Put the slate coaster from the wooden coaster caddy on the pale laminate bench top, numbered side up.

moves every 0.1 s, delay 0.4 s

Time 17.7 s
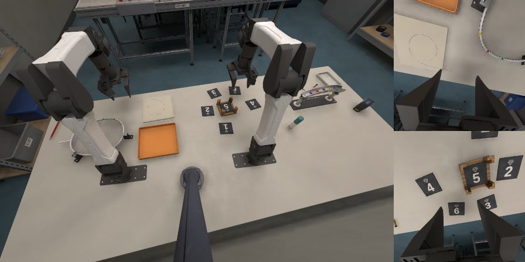C562 R553628381499600501401499488075 L406626362501600501401501486075

hold
R497501500501501500500
R493503500502502499500
R485507495503502499500
R477511488
R471516481503500499500
R468521477502498499500
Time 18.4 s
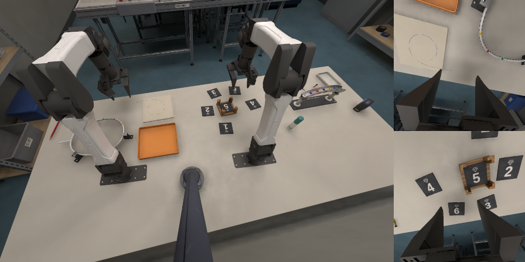C562 R553628381499600501401499488075 L406626362501600501401501486075

R471525479502497499500
R478526483501498499500
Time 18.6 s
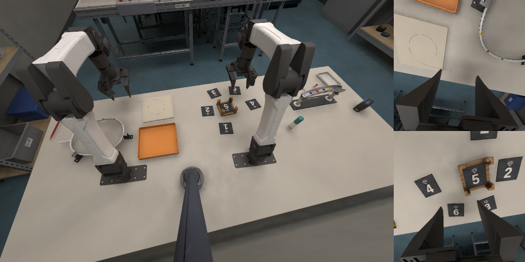C562 R552629380499600500401499488075 L406626362501600501401501486075

R487525489501499499500
R494521494500500499500
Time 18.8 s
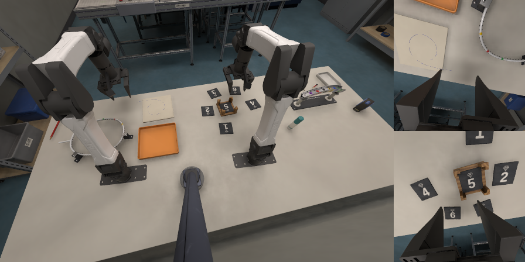C562 R548631376500600500401500487075 L406626362501600501401501486075

R498515499
R499509502501501499500
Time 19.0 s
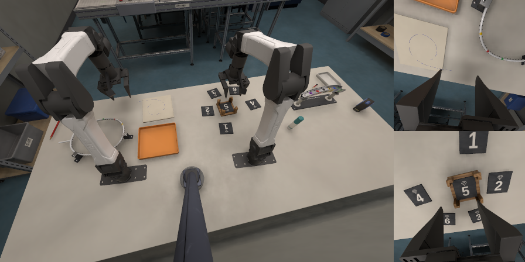C562 R543634371500600499401500484075 L406626362501600501401501486075

hold
hold
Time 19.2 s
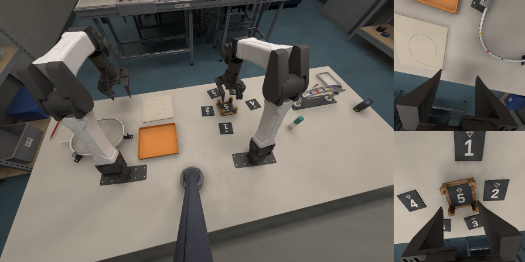C562 R541638368501600497402500482075 L406626362501600501401501486075

R500502502
hold
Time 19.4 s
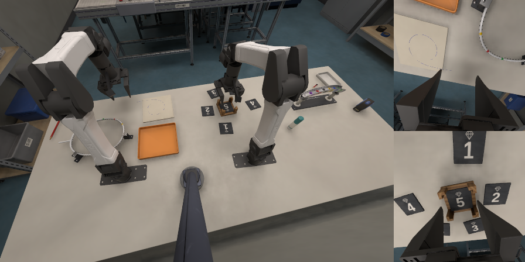C562 R540641367501600496402501482075 L406626362501600501401501486075

hold
R500507505502500501500
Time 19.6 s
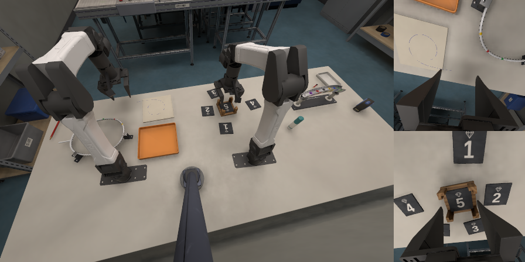C562 R540642367501600497402501482075 L406626362501600501401501486075

R500514508503500502500
R501520507
R501524504
R501523502501499501500
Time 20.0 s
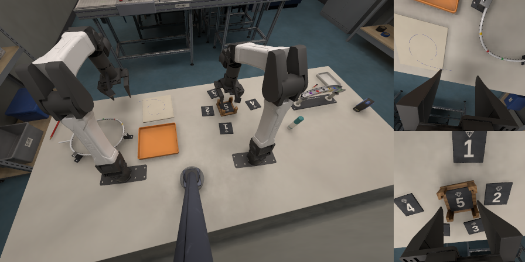C562 R540642367501600497402501482075 L406626362501600501401501486075

R500520502
R500515503500499501500
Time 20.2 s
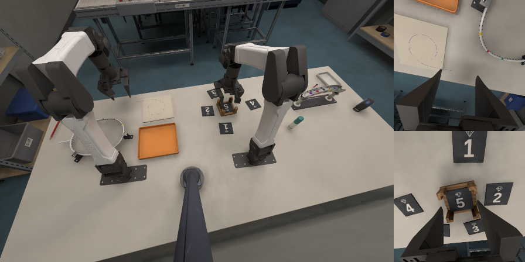C562 R540644367501600497402501483075 L406626362501600501401501486075

R500511502
hold
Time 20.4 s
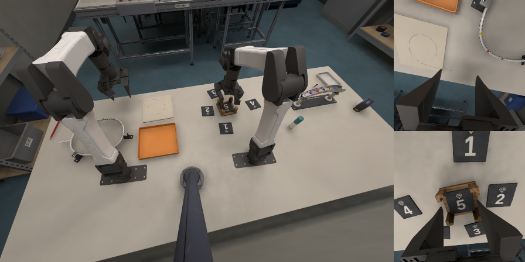C562 R541646367501600497401500483075 L406626362501600501401501486075

hold
hold
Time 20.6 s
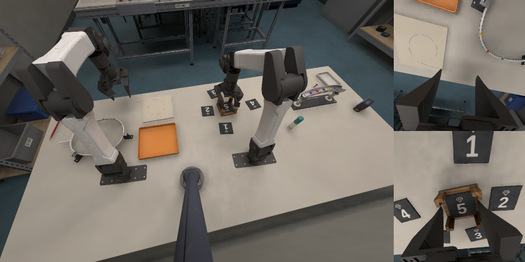C562 R541649367501600497401501483075 L406626362501600501401501486075

hold
R499502501
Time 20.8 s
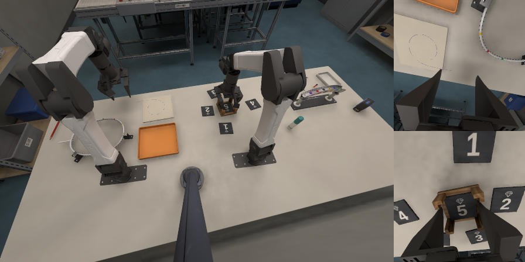C562 R541651367501600497401501483075 L406626362501600501401501486075

hold
hold
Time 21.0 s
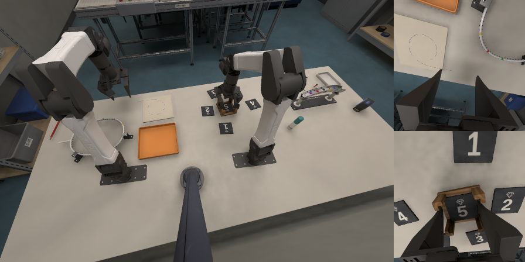C562 R541652367501600497401501483075 L406626362501600501401501486075

R496503501501500501500
R493504502502500502500
R493506502
R495507502
R496508501
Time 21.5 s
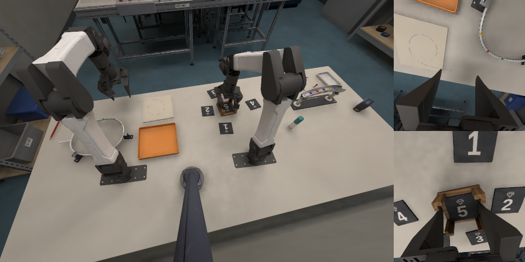C562 R541652367501600497402500483075 L406626362501600501401501486075

R497508500500501501500
R497507500
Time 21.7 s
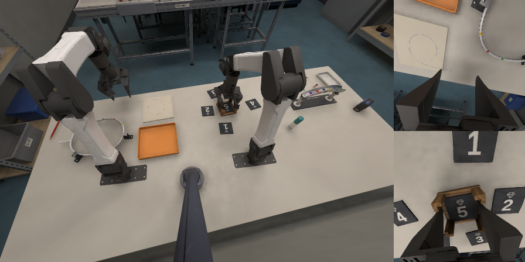C562 R541652367501600498402500482075 L406626362501600501401501486075

R497505500
hold
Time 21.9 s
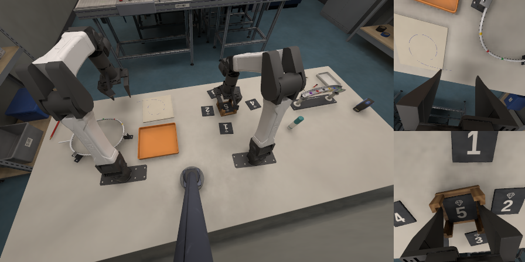C562 R540653367500600498402500482075 L406626362501600501401501486075

hold
R497504500500501501485
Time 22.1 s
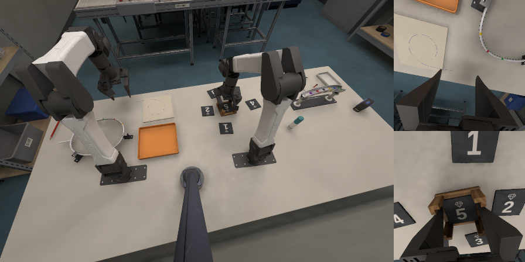C562 R540654367500600498402500482075 L406626362501600501401501486075

hold
hold
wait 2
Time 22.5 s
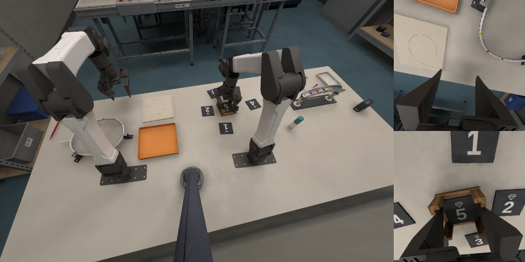C562 R540654367500600498402500482075 L406626362501600501401501486075

hold
R499499498499501500500
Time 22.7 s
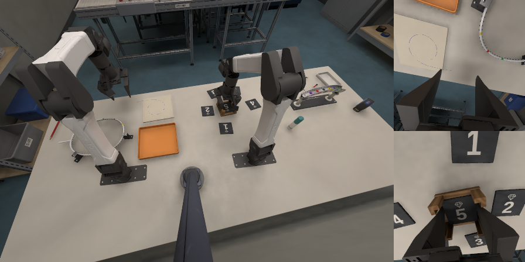C562 R540654367500600498402500482069 L406626362501600501401501486075

R501493496498501500500
R501487494
R501481493497501500500
R500476494
R500474494
R500474495498501500500
R500475495
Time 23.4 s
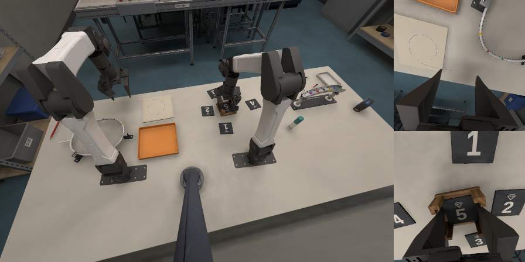C562 R540653366500600498402500482069 L406626362501600501401501486075

R499479497499501500500
R498484498500501501500
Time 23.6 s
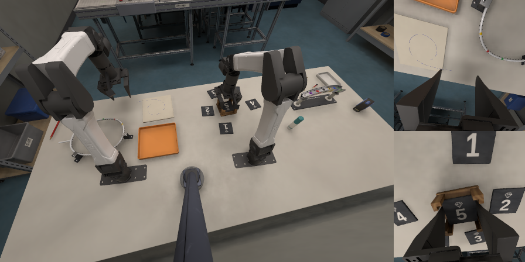C562 R540650366500600498402500482069 L406626362501600501401501486075

hold
hold
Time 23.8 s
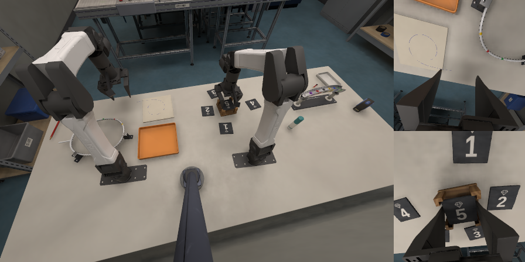C562 R540647367500600498402500482069 L406626362501600501401501486075

hold
R498497498
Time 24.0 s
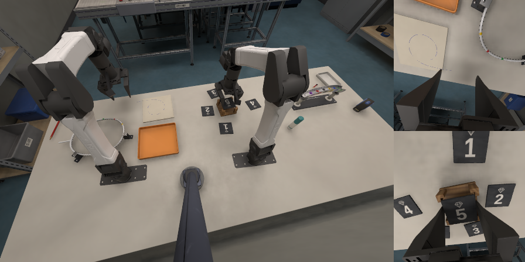C562 R540644367500600498402500482069 L406626362501600501401501486075

hold
hold
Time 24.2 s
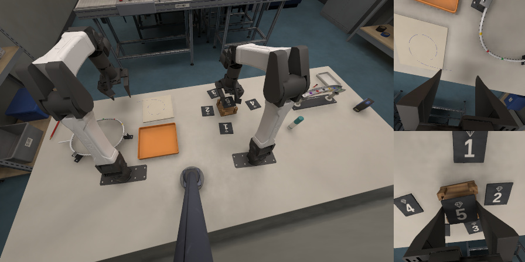C562 R540642367500600498402500482069 L406626362501600501401501486075

hold
R494497493499503500500
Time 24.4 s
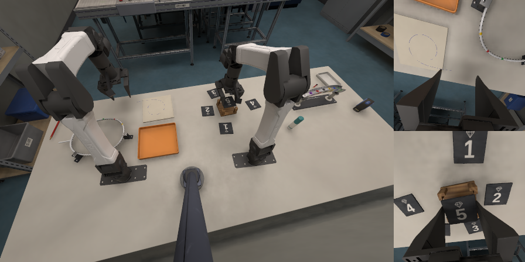C562 R540642366500600498402500482069 L406626362501600501401501486075

R487497487499505500500
R474496477500507500500
R462496468501507501500
R454496459501507501500
R450498454501507501500
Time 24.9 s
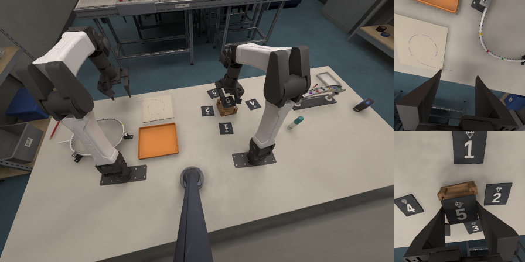C562 R539641366500600498402500482069 L406626362501600501401501486075

R446502454502507502500
R444508457503506503500
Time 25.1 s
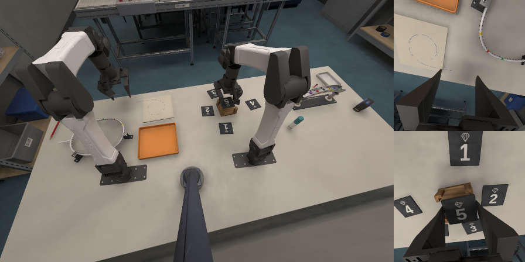C562 R537641364500600498401500483069 L406626362501600501401501486075

R448520463503504503500
R456530470502502502500
